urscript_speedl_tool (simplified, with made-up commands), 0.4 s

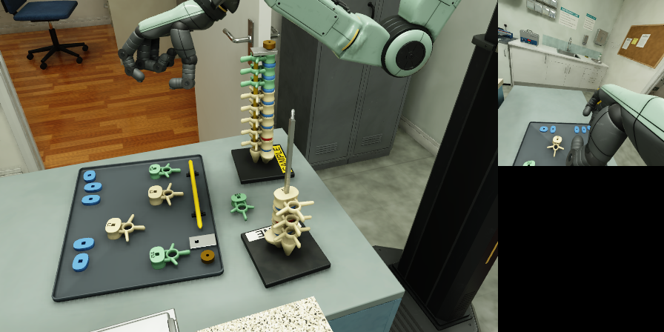R -169 327 676, -19 94 -28, -96 -13 24, 29, tips 22 23 128, 22 90 130, 8 52 89, -13 49 80. Base. Camera 686, 0 60 80, 100 0 0

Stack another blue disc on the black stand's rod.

speedl(in_tool([0.101, 0.208, 0.036, 0.02, 0.07, -0.17]), a=5)
rq_move(190)
set_thumb([0.000, 0.000, 0.000])
set_index([0.000, 0.000, 0.000])
set_middle([0.000, 0.000, 0.000])
set_ring([0.000, 0.000, 0.000])
set_base([0.000, 0.000, 0.000])
